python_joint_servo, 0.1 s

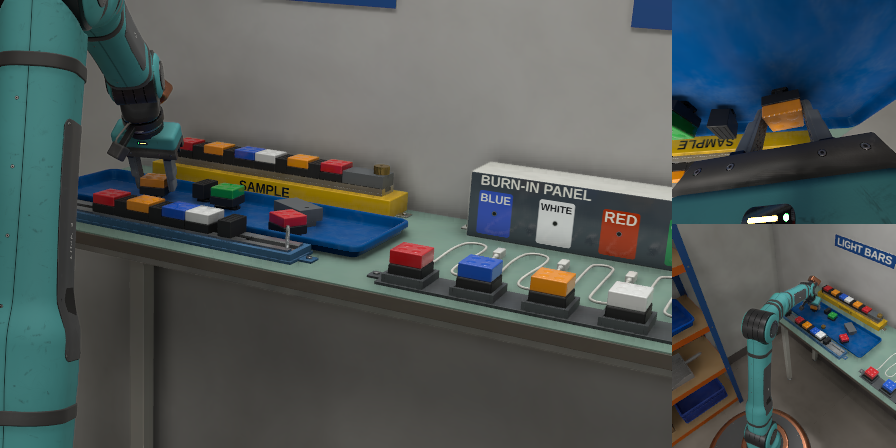R joints -24 13 101 -8 39 15, 800 308 31, 46 11 -88, -24 97 0, 48. Camera -712 -676 453, 89 37 -26, 40 -92 5
arm.servo_j([-0.419, 0.219, 1.765, -0.135, 0.673, 0.255])
arm.gripper.move(0.048)

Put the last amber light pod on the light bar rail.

arm.servo_j([-0.417, 0.220, 1.765, -0.129, 0.673, 0.251])
arm.gripper.move(0.007)
